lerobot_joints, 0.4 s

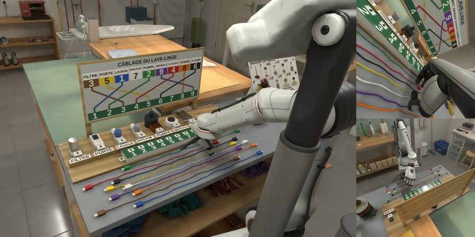R joints -10 -8 139 -88 31 63, 542 -27 40, 12 -41 -90, 99 0 13, 12, tips 24 43 154, 25 90 157, 9 62 105, -14 57 94, -30 55 85. Torso joints 360. Base. Camera -285 420 727, 81 -30 -51, -31 -95 6
{"j1.pos": -10.5, "j2.pos": -8.4, "j3.pos": 139.2, "j4.pos": -87.7, "j5.pos": 31.4, "j6.pos": 63.2, "grip.pos": 9, "thumb_x.pos": 24.2, "thumb_y.pos": 42.9, "thumb_z.pos": 154.5, "index_x.pos": 24.6, "index_y.pos": 90.5, "index_z.pos": 156.6, "middle_x.pos": 9.1, "middle_y.pos": 62.0, "middle_z.pos": 105.0, "ring_x.pos": -14.0, "ring_y.pos": 56.8, "ring_z.pos": 94.0, "little_x.pos": -30.1, "little_y.pos": 55.1, "little_z.pos": 85.0, "t1.pos": 360.0, "forward.pos": 0.0, "left.pos": 0.0, "turn_left.pos": 0.0}

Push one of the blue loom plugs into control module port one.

{"j1.pos": -9.5, "j2.pos": -8.2, "j3.pos": 139.5, "j4.pos": -91.1, "j5.pos": 31.6, "j6.pos": 65.7, "grip.pos": 9, "thumb_x.pos": 24.3, "thumb_y.pos": 42.9, "thumb_z.pos": 154.5, "index_x.pos": 24.5, "index_y.pos": 90.5, "index_z.pos": 157.3, "middle_x.pos": 9.0, "middle_y.pos": 62.3, "middle_z.pos": 104.5, "ring_x.pos": -14.0, "ring_y.pos": 56.8, "ring_z.pos": 93.8, "little_x.pos": -29.7, "little_y.pos": 55.0, "little_z.pos": 85.0, "t1.pos": 360.0, "forward.pos": 0.0, "left.pos": 0.0, "turn_left.pos": 0.0}
